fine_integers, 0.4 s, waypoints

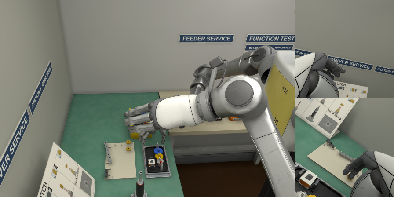R 560 -145 891, 7 5 -100, 99 15 7, 84, tips 10 1 134, 25 102 136, 7 100 135, -11 44 71. L 586 265 1394, 34 -66 -67, -90 -44 -3, 104, tips 9 10 133, 25 -112 135, 7 -113 135, -11 -113 131. Camera 600 762 1776, 0 -83 -56, -100 -2 4
55963,-14494,89108,20273,23741,1261,8407,1044,86,13403,2522,10188,13571,675,10037,13515,-1059,4356,7142,58642,26531,139410,21505,-13696,9801,10370,877,987,13311,2492,-11248,13484,651,-11252,13532,-1136,-11313,13132

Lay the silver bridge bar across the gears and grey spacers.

61738,-14341,89097,19749,24161,1116,5298,1343,1785,13388,2517,8582,13538,671,8232,13519,-1059,4355,7099,58660,26539,139399,21500,-13707,9809,10370,877,986,13311,2493,-11248,13484,651,-11251,13532,-1136,-11313,13132
